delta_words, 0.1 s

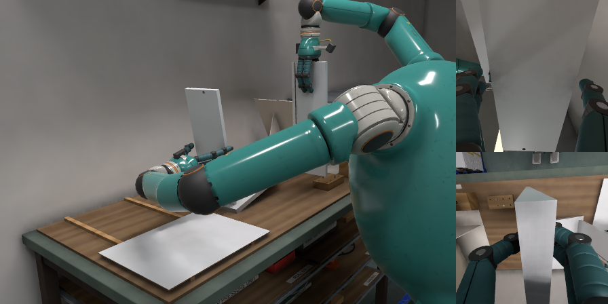R 248 115 1287, 1 100 0, -65 1 -76, 5, tips 0 -12 144, 12 10 146, -12 10 146. L -63 278 1175, 61 -19 77, -79 -1 62, 126, tips 0 76 145, 12 -75 147, -12 -74 147. Base. Camera 480, -1 24 97, 100 3 0

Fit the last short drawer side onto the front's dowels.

R up 1 close 5t500527484i500474486m500473485 L right 5 up 2 away 6 tipaway 0t500500500i500500500m500499500 B500500500
